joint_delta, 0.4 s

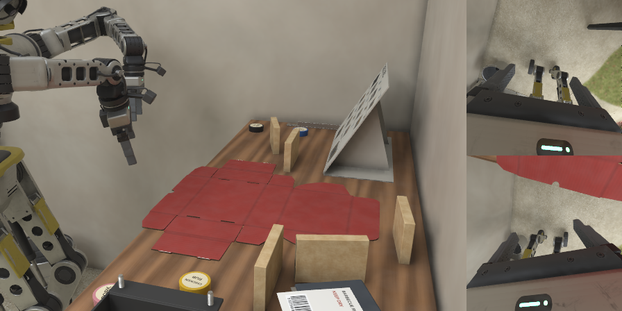R joints 105 51 -106 117 96 -64 53, 419 -137 127, 15 27 -95, 21 -95 -24, 110. L joints 114 54 -115 122 102 -74 67, 367 188 124, 0 -9 -100, 6 -99 9, 110. Torso joints 422. Base. Camera 686 -1269 515, -1 94 -34, 100 1 0

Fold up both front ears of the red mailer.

R554470448495563412563500
